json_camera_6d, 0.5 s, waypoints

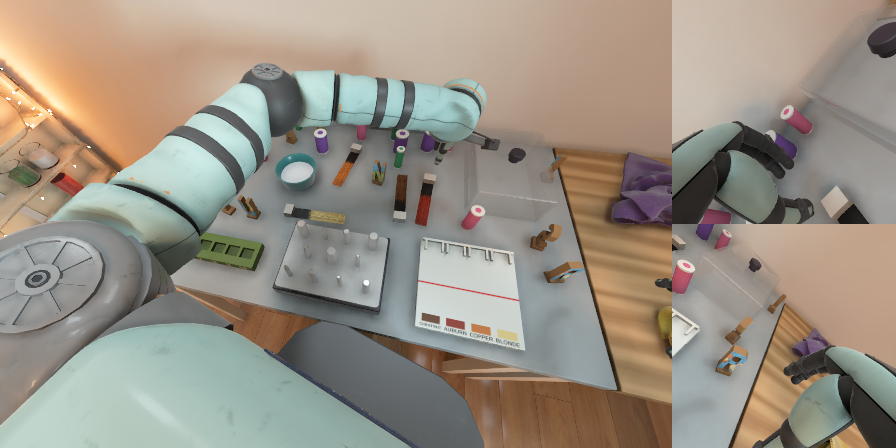R 457 125 343, 6 52 85, 47 -77 43, 81, tips 13 -10 103, 18 89 104, 3 90 105. L 245 -168 598, 6 51 86, -32 82 -47, 32, tips 13 -17 104, 18 -62 105, 4 -62 105. Base. Head 28 52. Camera 1344, -7 -51 -86
{"right": {"position": [0.457, 0.125, 0.343], "rotation": [-0.882, -0.372, 0.289, 0.467, -0.772, 0.431], "gripper": 0.081, "thumb": [0.013, -0.010, 0.103], "index": [0.018, 0.089, 0.104], "middle": [0.003, 0.090, 0.105]}, "left": {"position": [0.245, -0.168, 0.598], "rotation": [0.946, 0.242, -0.215, -0.317, 0.825, -0.468], "gripper": 0.032, "thumb": [0.013, -0.017, 0.104], "index": [0.018, -0.062, 0.105], "middle": [0.004, -0.062, 0.105]}, "base": [0.000, 0.000, 0.000], "head": [0.490, 0.909]}

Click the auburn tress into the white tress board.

{"right": {"position": [0.457, 0.125, 0.343], "rotation": [-0.882, -0.371, 0.290, 0.467, -0.773, 0.430], "gripper": 0.081, "thumb": [0.013, -0.010, 0.103], "index": [0.018, 0.089, 0.104], "middle": [0.003, 0.090, 0.105]}, "left": {"position": [0.252, -0.125, 0.668], "rotation": [0.948, 0.234, -0.215, -0.310, 0.826, -0.471], "gripper": 0.032, "thumb": [0.013, -0.016, 0.105], "index": [0.018, -0.062, 0.105], "middle": [0.004, -0.062, 0.105]}, "base": [0.000, 0.000, 0.000], "head": [0.490, 0.909]}
